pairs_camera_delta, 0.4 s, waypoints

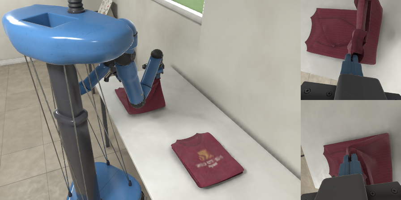R 51 -170 1702, 4 51 86, 38 79 -49, 5. L -166 -121 1624, 36 49 79, 42 68 -61, 3. Base. Camera 1050, 2 -83 -56

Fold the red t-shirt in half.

R: position x=+1 y=+1 z=-3 rotation rx=-0.4 ry=-0.6 rz=-0.1 grip=-5 | L: position x=+1 y=+1 z=-3 rotation rx=+0.1 ry=-0.3 rz=+0.4 grip=+3 | base forward=+14 left=+17 turn_left=+0.0
